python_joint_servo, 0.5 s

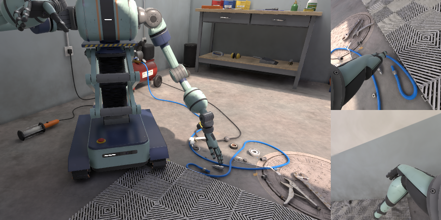R joints 81 49 -66 131 25 -99 131, 552 -207 796, 74 36 -57, 56 -80 22, 96, tips 15 -12 123, 21 106 124, 4 106 125, -13 107 122. L joints -4 27 2 54 31 -42 29, 310 472 94, -20 -34 -92, -64 -66 38, 29, tips 56 -104 75, 27 -143 97, 5 -153 102, -18 -145 97. Torso joints 6. Camera 1337 -35 844, -89 23 -39, 24 97 3
right.servo_j([1.421, 0.861, -1.157, 2.294, 0.429, -1.734, 2.281])
right.gripper.move(0.096)
right.move_thumb(0.015, -0.012, 0.123)
right.move_index(0.021, 0.106, 0.124)
right.move_middle(0.004, 0.106, 0.125)
right.move_ring(-0.013, 0.107, 0.122)
left.servo_j([-0.064, 0.468, 0.032, 0.940, 0.549, -0.732, 0.514])
left.gripper.move(0.029)
left.move_thumb(0.056, -0.104, 0.075)
left.move_index(0.027, -0.143, 0.097)
left.move_middle(0.005, -0.153, 0.102)
left.move_ring(-0.018, -0.145, 0.097)
torso.move(0.006)

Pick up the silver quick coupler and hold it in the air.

left.servo_j([-0.031, 0.482, 0.017, 0.901, 0.463, -0.778, 0.560])
left.gripper.move(0.030)
left.move_thumb(0.056, -0.103, 0.075)
left.move_middle(0.005, -0.153, 0.103)
left.move_ring(-0.018, -0.144, 0.097)
